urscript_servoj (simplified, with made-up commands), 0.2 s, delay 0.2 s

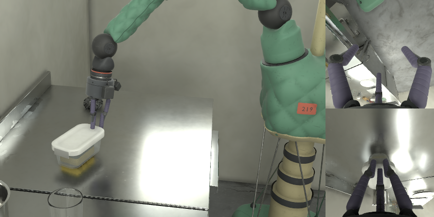R joints 56 39 13 62 -6 40 -65, 422 -731 895, 19 -8 -98, -17 98 -11, 20. L joints -31 29 10 88 -19 64 41, 493 -47 1142, 0 0 -100, 0 100 0, 102. Torso joints 285. Camera 1678 -404 1557, -90 -9 -42, -12 99 4
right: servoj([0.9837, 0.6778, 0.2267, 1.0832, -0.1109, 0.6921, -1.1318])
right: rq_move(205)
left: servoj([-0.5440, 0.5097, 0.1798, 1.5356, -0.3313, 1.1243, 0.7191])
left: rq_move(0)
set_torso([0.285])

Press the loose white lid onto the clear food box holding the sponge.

right: servoj([0.9824, 0.6815, 0.2249, 1.0788, -0.1147, 0.6970, -1.1279])
right: rq_move(165)
